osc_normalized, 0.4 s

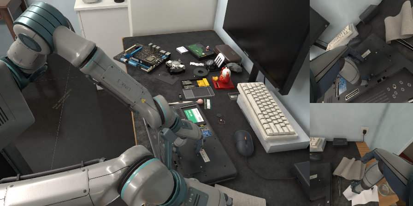R 725 87 196, -1 43 -90, 100 3 0, 76, tips 15 2 122, 24 93 122, 7 93 123, -9 31 78, -19 32 70. L 616 293 51, -1 1 -100, -76 -65 0, 51, tips 15 -13 122, 24 -77 123, 6 -79 123, -8 -28 66, -16 -31 58. Camera 736 -169 691, -34 65 -67, 89 46 -1

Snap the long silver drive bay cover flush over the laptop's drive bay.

[0.000, 0.000, 0.000, 0.000, 0.000, 0.000, -0.65, 0.000, 0.000, 0.000, 0.000, 0.000, 0.000, 0.000, 0.000, 0.000, 0.000, 0.000, 0.000, 0.000, 0.000, 0.000, -0.033, 0.205, 0.117, 0.000, 0.000, 0.000, 0.23, 0.000, 0.000, 0.000, 0.000, 0.000, 0.000, 0.000, 0.000, 0.000, 0.001, -0.007, -0.004, -0.004, -0.005, -0.008]
